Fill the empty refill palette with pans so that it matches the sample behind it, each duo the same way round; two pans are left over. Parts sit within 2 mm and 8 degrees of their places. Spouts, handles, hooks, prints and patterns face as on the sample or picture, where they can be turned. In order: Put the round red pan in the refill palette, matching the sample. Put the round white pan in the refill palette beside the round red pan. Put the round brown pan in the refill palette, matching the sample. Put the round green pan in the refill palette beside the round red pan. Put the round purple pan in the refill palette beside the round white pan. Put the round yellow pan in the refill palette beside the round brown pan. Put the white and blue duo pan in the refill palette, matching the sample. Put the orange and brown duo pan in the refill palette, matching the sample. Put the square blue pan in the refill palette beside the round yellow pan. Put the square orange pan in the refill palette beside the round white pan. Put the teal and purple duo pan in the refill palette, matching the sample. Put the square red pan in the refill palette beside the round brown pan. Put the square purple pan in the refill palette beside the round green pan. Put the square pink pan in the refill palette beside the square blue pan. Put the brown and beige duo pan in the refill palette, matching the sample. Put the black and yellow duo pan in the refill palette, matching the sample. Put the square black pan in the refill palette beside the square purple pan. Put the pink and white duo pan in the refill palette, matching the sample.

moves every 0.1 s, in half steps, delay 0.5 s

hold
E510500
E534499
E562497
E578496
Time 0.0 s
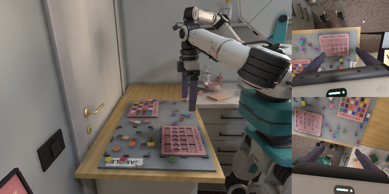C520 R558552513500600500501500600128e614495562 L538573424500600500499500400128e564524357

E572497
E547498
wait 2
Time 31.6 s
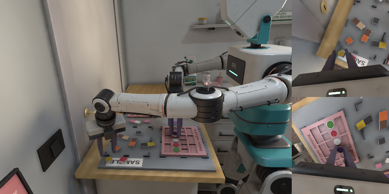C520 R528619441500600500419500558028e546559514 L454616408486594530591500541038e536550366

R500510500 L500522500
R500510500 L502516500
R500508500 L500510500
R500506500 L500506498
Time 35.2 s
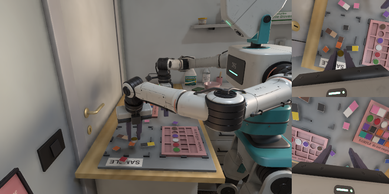C520 R519611491500600500504500600074e560557554 L484610425492595531597500523027e542548351

R482500602502568502500 L560500534500512500500
R482500602500568502500 L560502534500512498500
R482502600500568500500e526490522 L560504536500512498500
R480504600502568500500e520486516 L560506536500512498500
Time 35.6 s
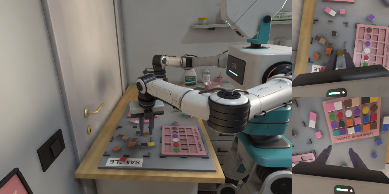C520 R514610513500600500554500584074e570556564 L497609433495595532599500514027e543548349

R480504600502566502500e517496512 L560506534500510500500
R483508594500560502500e513502509 L560508534500510500500
R486512584500550500500e509498505 L556514535502512500500
R488516561502536500500 L543522526502512498500
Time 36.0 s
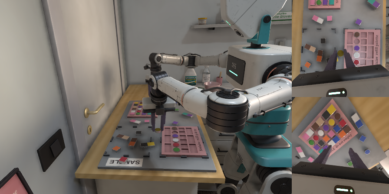C520 R511610533500600500586500551074e575556569 L509609440498595532600501506027e542548350

R492518537502522500500 L528526515500512498500e495508511
R496520517 L513524507e497506508
R499520506502502502500 L504520502e500506500
R500516500 L500514500
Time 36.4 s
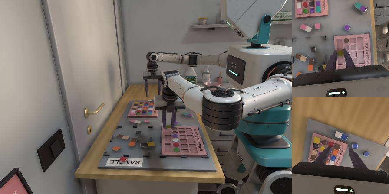C520 R507611555500600500600500503074e579555572 L522611448500595532600501498027e541548353

R500508498 L498508500
hold
hold
L500500500
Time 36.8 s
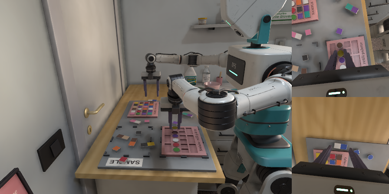C520 R505615565500600500599500484074e579555572 L529617452504595532599500490027e539550356

hold
R500502500
R502512500 L500502500
R504520500 L500506502
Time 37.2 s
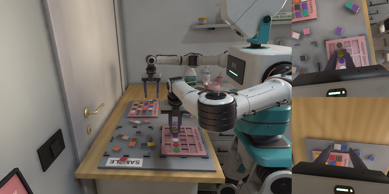C520 R505617565500600501599500484074e579556572 L529618452503595532599500490027e539551356

R504522502 L500510502
R500520502 L500510500
R500516500 L500510500
R500512498 L500510500
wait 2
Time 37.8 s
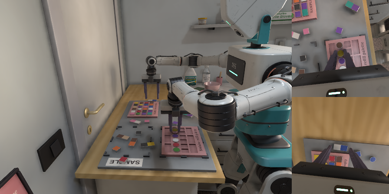C520 R505619564500600501599500484074e580557572 L529619452503595532599500490027e539551356

hold
R500500500498500500485 L500502500500500500510
hold
R500500502
